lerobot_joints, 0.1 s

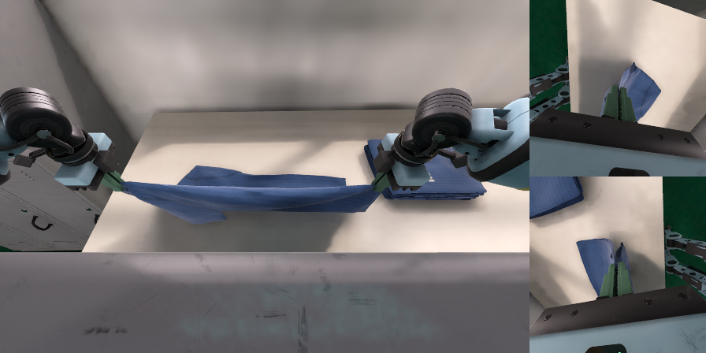R joints 85 62 -79 124 -100 90 152, 380 -276 1028, 10 0 -99, -99 1 -10, 4. L joints 90 73 -84 122 -97 86 -41, 379 352 1031, 10 0 -99, 99 0 10, 4. Torso joints 514. Base. Head 0 52. Camera 91 0 1432, 62 0 -79, 0 -100 0
{"right_j1.pos": 85.4, "right_j2.pos": 61.9, "right_j3.pos": -79.0, "right_j4.pos": 124.1, "right_j5.pos": -100.3, "right_j6.pos": 90.3, "right_j7.pos": 151.9, "right_grip.pos": 3, "left_j1.pos": 89.7, "left_j2.pos": 73.1, "left_j3.pos": -83.6, "left_j4.pos": 121.6, "left_j5.pos": -97.4, "left_j6.pos": 86.0, "left_j7.pos": -41.4, "left_grip.pos": 3, "t1.pos": 514.3, "forward.pos": 0.0, "left.pos": 0.0, "turn_left.pos": 0.0, "pan.pos": 0.0, "tilt.pos": 52.0}

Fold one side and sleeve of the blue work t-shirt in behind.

{"right_j1.pos": 88.9, "right_j2.pos": 61.0, "right_j3.pos": -76.3, "right_j4.pos": 122.8, "right_j5.pos": -94.9, "right_j6.pos": 94.9, "right_j7.pos": 151.2, "right_grip.pos": 2, "left_j1.pos": 93.1, "left_j2.pos": 72.3, "left_j3.pos": -80.9, "left_j4.pos": 120.1, "left_j5.pos": -92.7, "left_j6.pos": 91.3, "left_j7.pos": -42.3, "left_grip.pos": 0, "t1.pos": 514.2, "forward.pos": 0.1, "left.pos": 0.1, "turn_left.pos": 0.0, "pan.pos": -0.1, "tilt.pos": 52.0}
